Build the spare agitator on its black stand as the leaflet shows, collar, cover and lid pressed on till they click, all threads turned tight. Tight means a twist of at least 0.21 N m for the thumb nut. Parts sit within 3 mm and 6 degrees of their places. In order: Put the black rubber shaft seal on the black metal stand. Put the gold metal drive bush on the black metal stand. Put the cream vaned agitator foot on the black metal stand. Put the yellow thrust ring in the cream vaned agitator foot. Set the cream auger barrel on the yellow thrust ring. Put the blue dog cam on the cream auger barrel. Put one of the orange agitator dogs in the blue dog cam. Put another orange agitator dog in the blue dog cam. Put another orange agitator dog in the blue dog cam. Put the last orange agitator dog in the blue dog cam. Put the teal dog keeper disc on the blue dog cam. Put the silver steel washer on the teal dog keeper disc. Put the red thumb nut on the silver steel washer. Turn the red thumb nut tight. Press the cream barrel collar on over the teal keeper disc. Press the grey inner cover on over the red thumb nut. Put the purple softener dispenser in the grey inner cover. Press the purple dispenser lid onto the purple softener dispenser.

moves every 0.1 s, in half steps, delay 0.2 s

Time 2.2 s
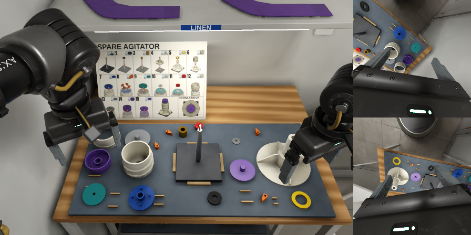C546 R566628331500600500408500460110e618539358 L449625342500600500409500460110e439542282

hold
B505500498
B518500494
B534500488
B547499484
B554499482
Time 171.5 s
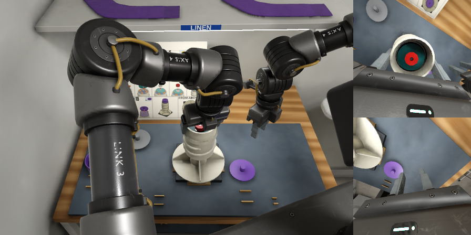C546 R562673395500600500572500570038e615572390 L514655386491594533597500526093e470564341

L500504500
L500506500
L500506500
hold
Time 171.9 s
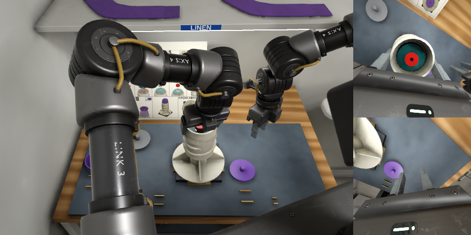C546 R562673395500600500572500570038e615572390 L514656386491594533597500526093e470564342

hold
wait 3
L500506498
L498512498
L499518496
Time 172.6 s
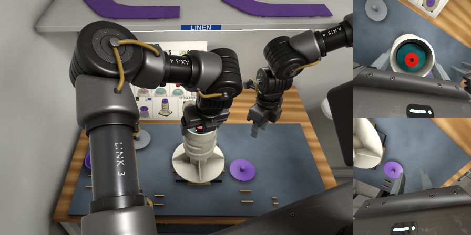C546 R562673395500600500572500570038e615572390 L514657386491594533597500526093e470565342

L497524495
L496530497
R500502502 L496536497
hold
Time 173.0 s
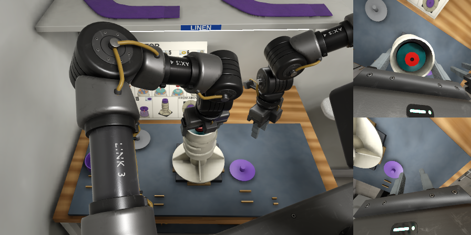C546 R562673395500600500572500570038e615572390 L514657386491593535597500526093e470565342

hold
L498524500
L498512500
L498502500
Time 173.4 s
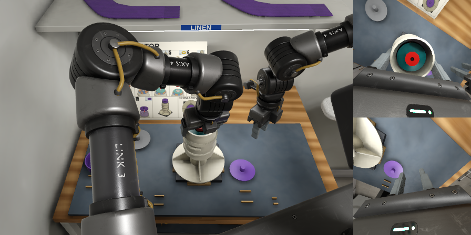C546 R562673395500600500572500570038e615572390 L514657386491593535597500526093e469566342

L498494498
L498492498
hold
hold
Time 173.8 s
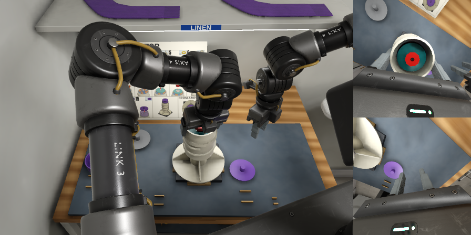C546 R562673396500600500572500570038e615572390 L513657386491594533597500526093e469565342

hold
hold
L498502500
L500504498
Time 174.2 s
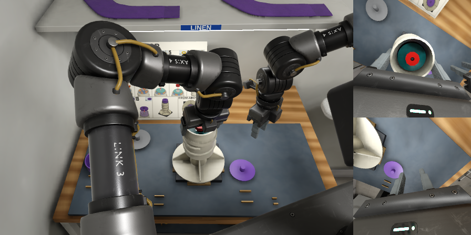C546 R562673396500600500572500570038e615572390 L513656386491594533597500526093e469565342

L500504498
L500502500500500500511
hold
hold
